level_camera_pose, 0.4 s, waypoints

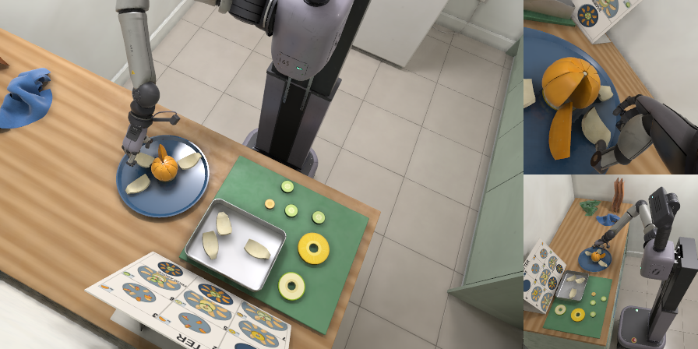R -262 976 502, 0 100 0, -46 0 -89, 31, tips 12 9 91, 13 70 92, 5 36 62, -8 34 55. Base. Camera 1016, 9 90 42, 100 -10 0
R434744375500600500454500411031t500500500i500500500m500500500r500500500 B500500500

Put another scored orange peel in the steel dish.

R434752376i500501500
